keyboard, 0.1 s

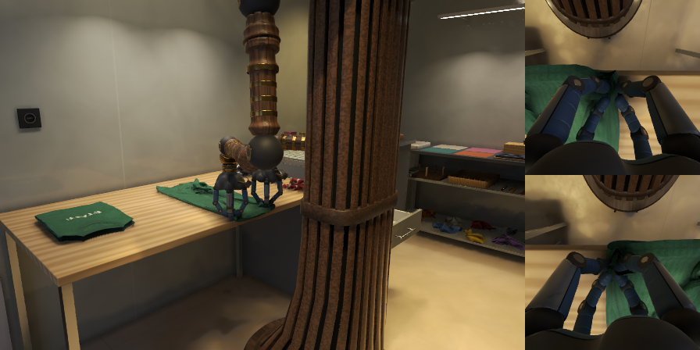R 19 500 1626, 0 100 1, -100 0 -1, 11, tips 0 -15 174, 15 0 173, 1 15 173, -12 0 173. L -132 497 1470, 1 100 0, 2 0 -100, 23, tips 0 21 176, 21 0 175, 0 -21 176, -20 0 176. Base. Camera 1319, 0 22 98, 100 0 0

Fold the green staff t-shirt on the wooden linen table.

R> x11 thumb 0 -2 2 index 4 0 3 middle 0 3 3 ring -4 0 3 L> x23 thumb 0 -2 -1 index -2 0 -1 middle 0 2 -1 ring 2 0 -1
